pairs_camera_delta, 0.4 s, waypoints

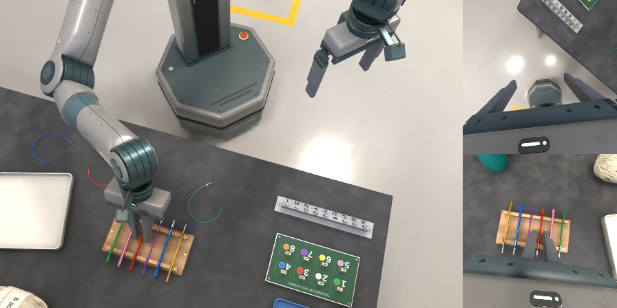R -213 192 874, -12 70 71, -96 -26 10, 17. L 230 -166 788, 0 35 94, -88 45 -16, 128. Camera 1775, 0 -35 -94

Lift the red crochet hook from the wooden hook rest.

R: position x=+0 y=+2 z=+4 rotation rx=-0.1 ry=+0.0 rz=+0.0 | L: position x=+0 y=+0 z=+0 rotation rx=-0.1 ry=+0.0 rz=+0.0
